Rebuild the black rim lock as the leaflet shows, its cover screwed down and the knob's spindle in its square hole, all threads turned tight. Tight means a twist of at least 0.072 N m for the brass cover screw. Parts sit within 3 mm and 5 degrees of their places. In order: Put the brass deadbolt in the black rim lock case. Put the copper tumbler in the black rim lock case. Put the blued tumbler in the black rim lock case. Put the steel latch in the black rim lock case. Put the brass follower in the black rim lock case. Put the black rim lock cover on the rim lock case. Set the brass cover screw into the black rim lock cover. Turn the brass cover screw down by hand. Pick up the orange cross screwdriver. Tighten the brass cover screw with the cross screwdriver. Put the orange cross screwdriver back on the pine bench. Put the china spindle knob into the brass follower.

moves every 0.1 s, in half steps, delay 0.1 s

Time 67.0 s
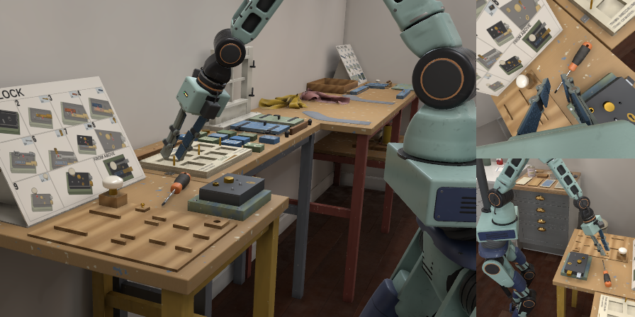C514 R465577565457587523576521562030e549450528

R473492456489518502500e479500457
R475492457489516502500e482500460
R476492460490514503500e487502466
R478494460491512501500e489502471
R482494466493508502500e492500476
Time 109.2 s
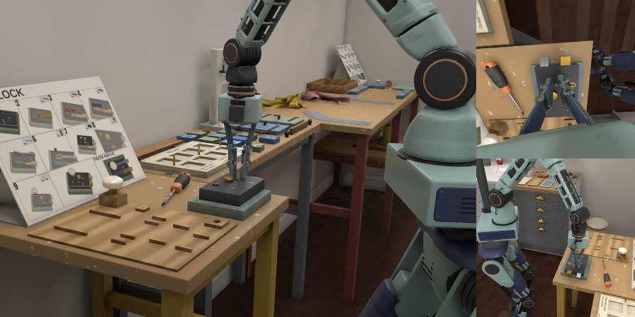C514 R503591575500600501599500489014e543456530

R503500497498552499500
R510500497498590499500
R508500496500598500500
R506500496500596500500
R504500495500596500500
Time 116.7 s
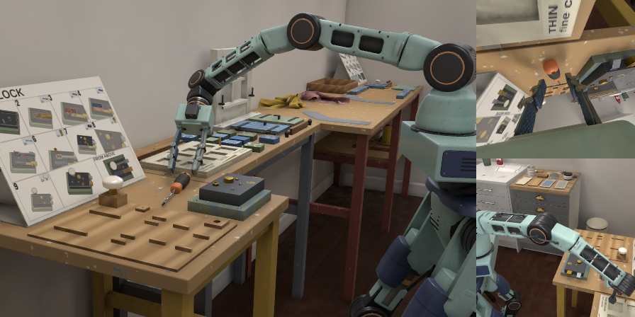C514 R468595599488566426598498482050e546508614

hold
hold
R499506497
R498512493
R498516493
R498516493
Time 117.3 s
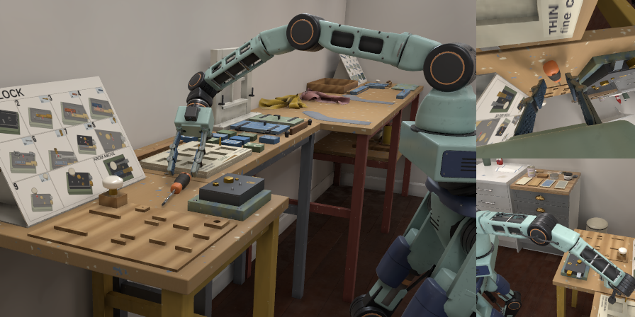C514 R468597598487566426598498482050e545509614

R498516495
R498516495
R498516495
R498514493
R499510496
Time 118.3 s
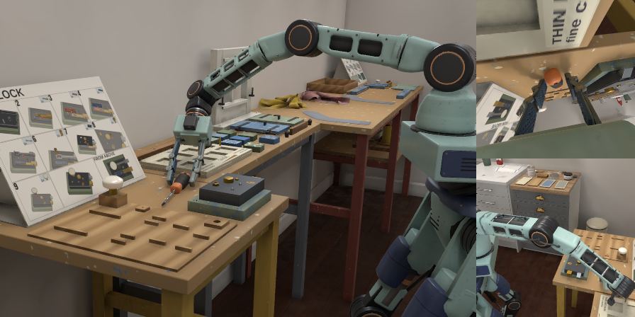C514 R468602596487567427598499482037e545512613

hold
hold
hold
hold
hold
R500486500
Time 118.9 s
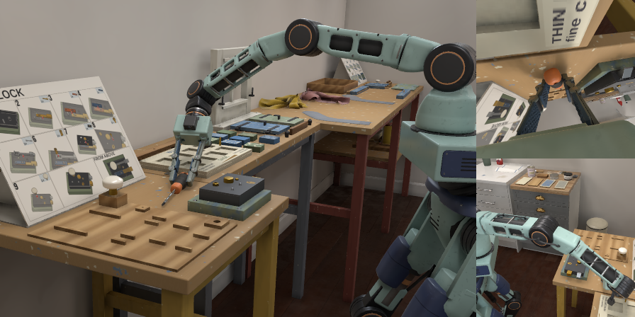C514 R468602596487567427598499482033e545512613

R498466499501498503500
R489440502505488515500
R480424503509478529500
R477418505515470541500
R483422507519464549500
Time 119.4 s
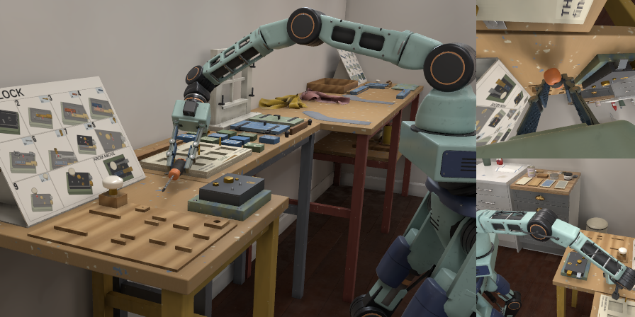C514 R465591596486568428599511490033e546503612

R492430506520460552500
R501442504521460550500
R506448500522458550500
R511450498523458549500
R514452490524458547500
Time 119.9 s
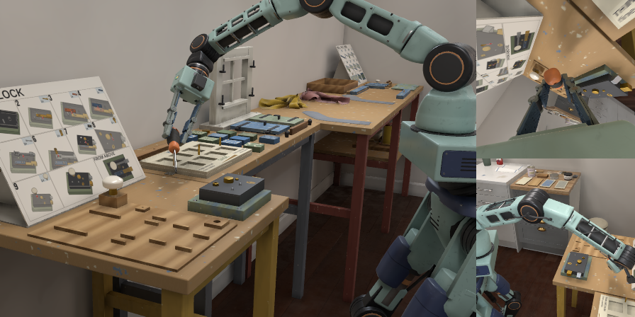C514 R464572597476573436576555535033e555481611

R518452485526458545500
R524452479528456546500
R531452477527456544500
R537454473528456542500
R543454469530456542500
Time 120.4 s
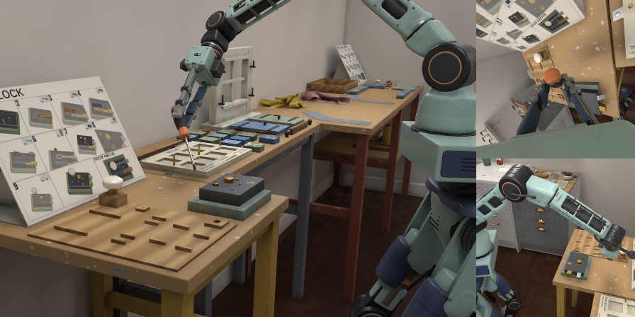C514 R470559592468577444527564572033e568462608

R549456462532454541500
R556460462533454539500
R565466461533454539500
R571472461533454537500
R579478462534454535500
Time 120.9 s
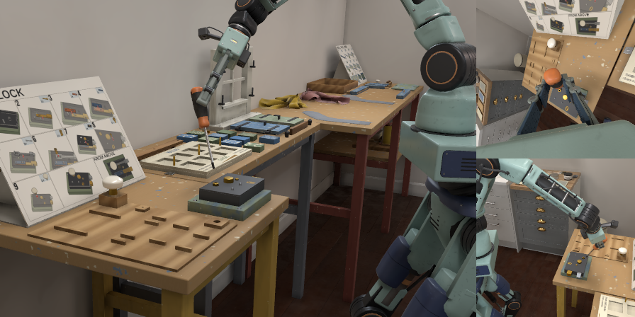C514 R483549583460578453477541588033e585448601

R580488465533456533500
R574504471529462527500
R563516478522470521500
R539522486515480512500
R515522493507490505500
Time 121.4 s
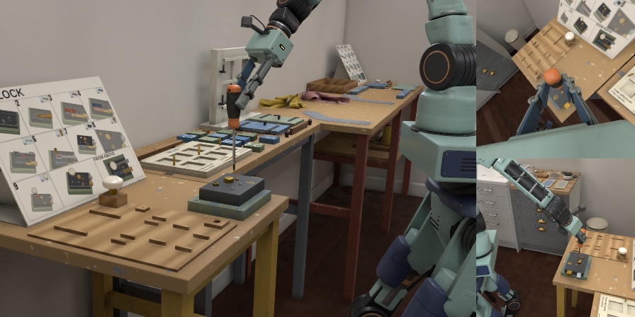C514 R505549575453579460438502578033e604437590

hold
R500504500
hold
R500500500
hold
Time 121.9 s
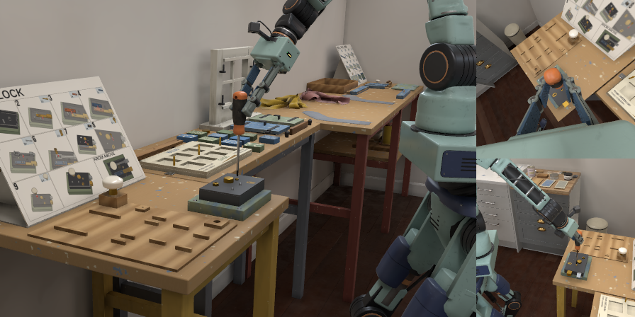C514 R506551574453579460435500576033e603438591

hold
hold
R499498497503500499500
R498498495504500499500
R498500495
R499504497
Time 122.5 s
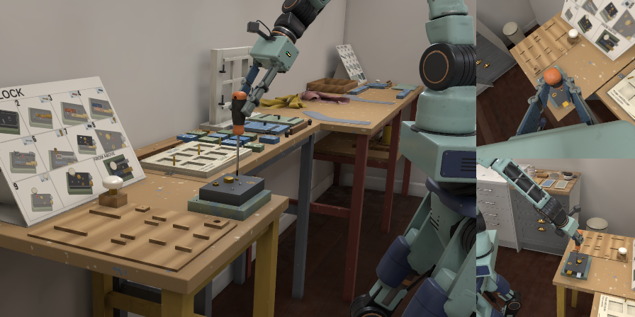C514 R505551574453580462436499576033e603437590

R499506502
R500506500
R500506500
R500506500
R500506500
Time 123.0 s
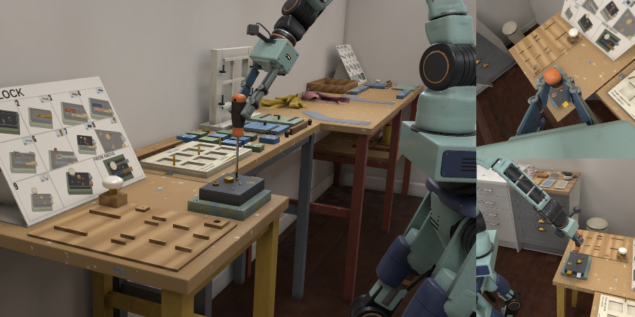C514 R505553574454580461435499576033e602438591

R500506500500504500500
R501508498500516500500
R499510496502530501500
R499510496502536501500
R501510496500536500500
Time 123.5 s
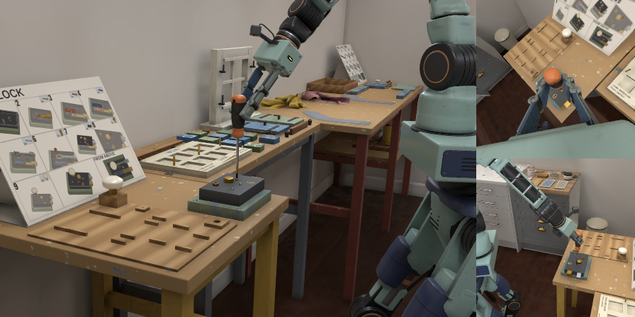C514 R505553573446579471451498587033e605436586

R501508498498536499500
R501508496499536497500
R499508496499538497500
R500508494499538497500
R502508494498538499500e503500499
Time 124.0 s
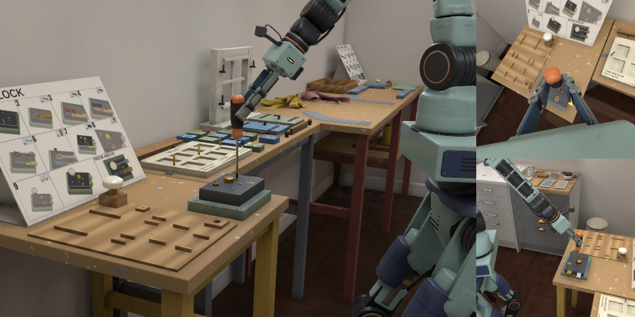C514 R505553573440579489479498598033e608434579

R502508494498536499500e497502514
R503508499496522499500e495502515
Re493502513
hold
hold
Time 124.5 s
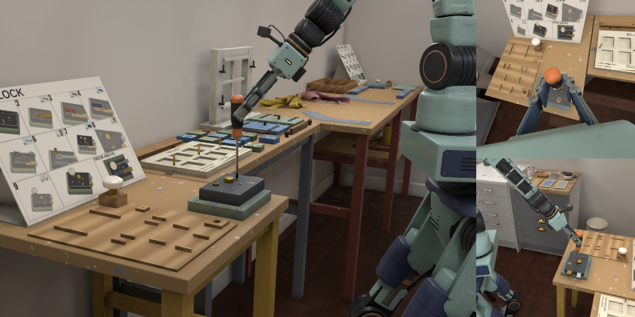C514 R506553572438579501499497600033e609434578

R501508496496512499500
R502508494496522499500
R500508494497524497500
R500508494496524499500
R502510494494524498500
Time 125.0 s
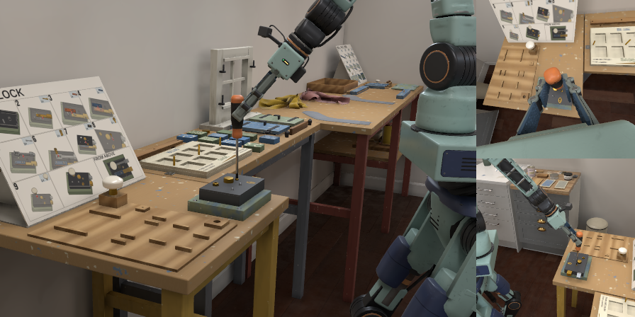C514 R506553572439579510513497599033e608434578

R499510496494524498500
R499510496494524498500
R499510496494526500500
R499510496494526500500
R498510495494524500500
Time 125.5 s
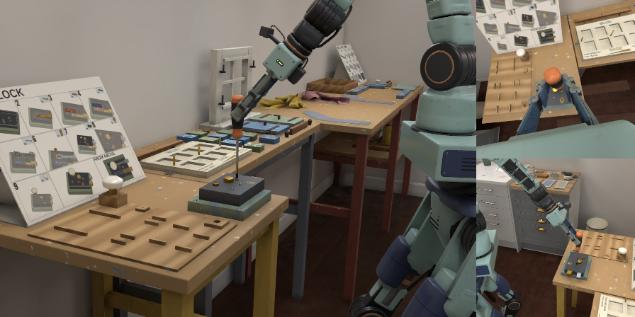C514 R506553571443578525536496593033e601436581

R499510496494518500500
R499510496494514500500e481510519
R498500499500498500500e502500501
Re507496492
hold
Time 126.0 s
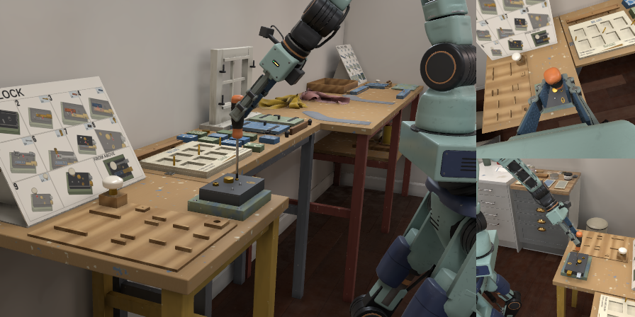C514 R506553571444578528540496591033e599436581

hold
R500500500
hold
R500488500
R497474503497502501500
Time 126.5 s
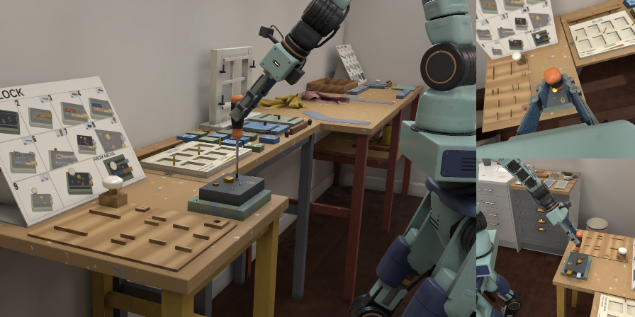C514 R506552571444578528541496591033e601436580

R477466517484508498500
R450468533465516498500
R432484548451522495500
R427502555445528493500
R432518559443530493500
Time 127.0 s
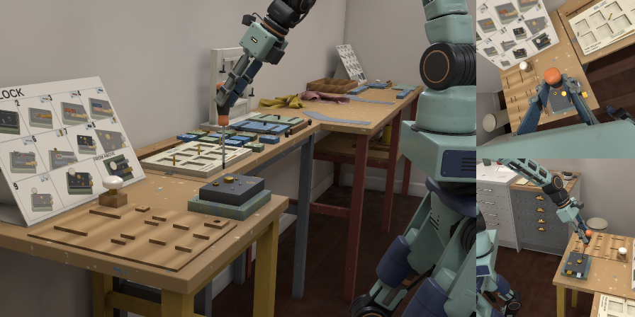C514 R495547578451586512553519582033e601437588

R440528555444530491500
R448536550446530485500
R450546546447530481500
R452552538448532479500
R454554533449532478500e452620574
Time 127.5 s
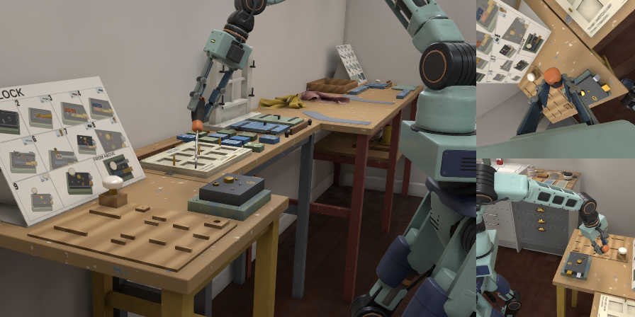C514 R479556591463590478578543546033e588461625

R458556523449530476500e451634566
R458564517451530472500e448646552
R460576511452530468500e442652531
R465586503453528466500e442652509
R478600501455526465500e447648494
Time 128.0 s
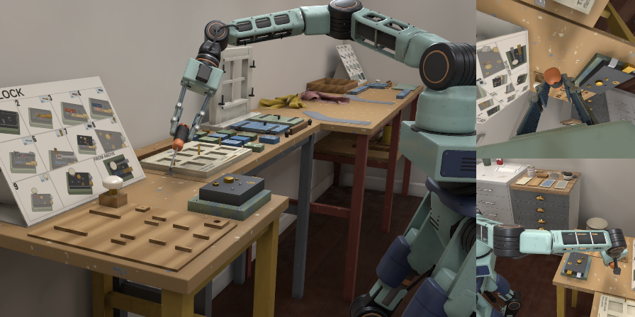C514 R468574595477581445596529503033e573499640

R493610502461524467500
R503602503470518472500e474612478
R508584503478512477500e477588475
R506556502488508487500
R502532501
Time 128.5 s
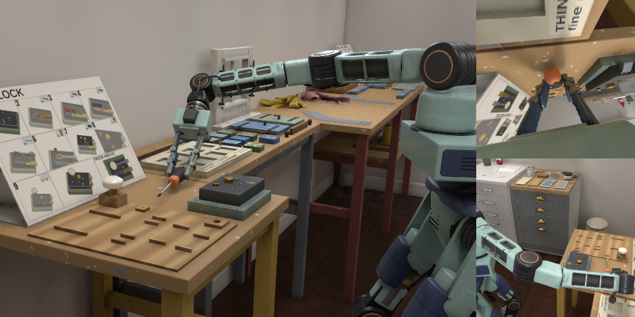C514 R467599596487566426598500482033e562532635

R499512502
hold
hold
R500504500
R500508500
R498512499
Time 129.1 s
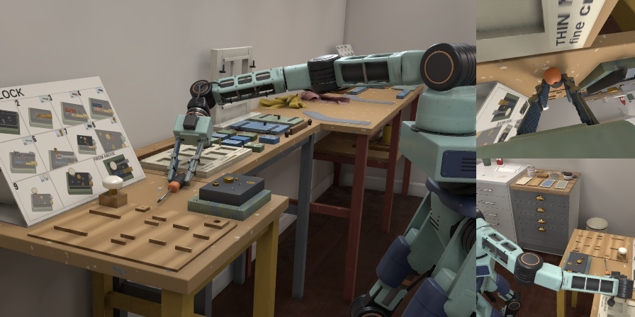C514 R467601596486565425598499481033e562536634

R500500500
hold
hold
hold
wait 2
R498500499500500500511
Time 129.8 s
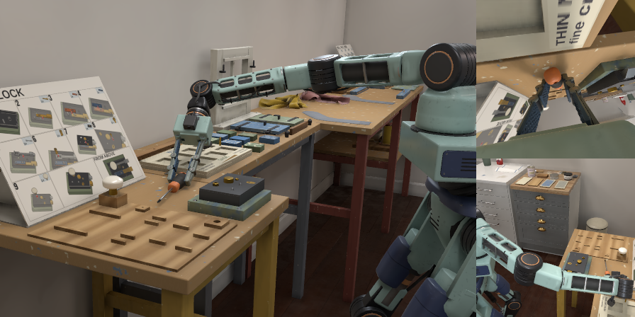C514 R467601596486565426598499481033e562535634

hold
hold
hold
R500496500
R500482500
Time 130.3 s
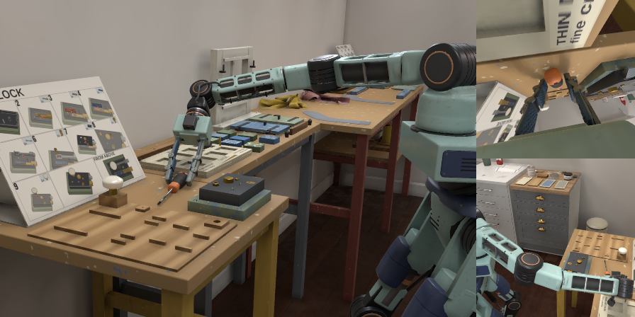C514 R467601596486565426598499481044e562535634

R500462500501498503500
R501438498508492513500
R496422494518484526517
R489426483527476537500
R478444471531470545500
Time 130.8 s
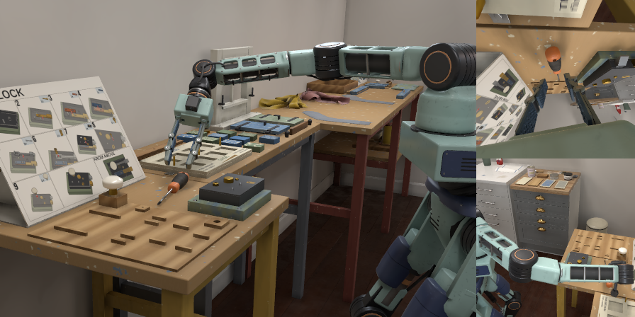C514 R466585594482571432598519493052e566523639

R472466460533466546500
R469482455535464544500
R467494454536464542500
R469498457538464541500
R470498458539464539500
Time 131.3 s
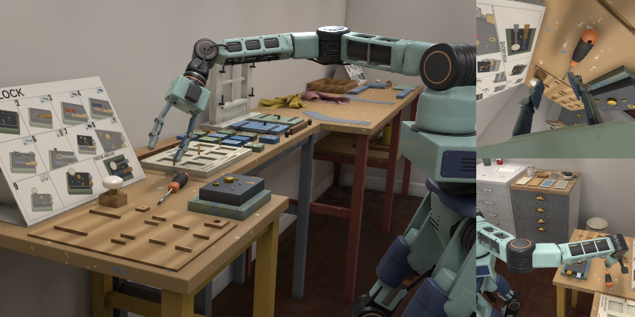C514 R458581583470581450578552536061e565515637

R471498456540464537500
R470500458543462534500
R470498458544462532500
R470498458544462531500
R471498456545462529500
